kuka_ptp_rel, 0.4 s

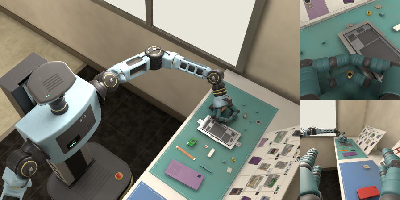R joints 24 57 31 98 -43 93 -132, 391 -335 289, 27 96 -7, 96 -26 10, 112, tips 19 -66 131, 19 66 131, -19 66 131, -19 -66 131. L joints 50 79 -46 75 -61 56 -142, 579 472 18, 64 -42 -64, -55 -83 0, 0, tips 19 6 109, 19 -7 109, -19 -11 110, -19 11 110. Torso joints 521. Base. Camera 763 -325 1290, -36 45 -82, 80 59 -3

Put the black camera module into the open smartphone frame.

R: PTP_REL {A1 -0.03, A2 -0.01, A3 0.06, A4 0.01, A5 0.01, A6 0.02, A7 0.01}
L: PTP_REL {A1 2.04, A2 0.26, A3 -0.08, A4 2.39, A5 -3.86, A6 -1.17, A7 6.78}
L: SET_thumb({thumb_x 0.0, thumb_y -0.6, thumb_z -1.4})
L: SET_index({index_x 0.0, index_y 2.3, index_z -2.4})
L: SET_middle({middle_x 0.0, middle_y 5.5, middle_z -2.9})
L: SET_ring({ring_x 0.0, ring_y -5.6, ring_z -2.9})
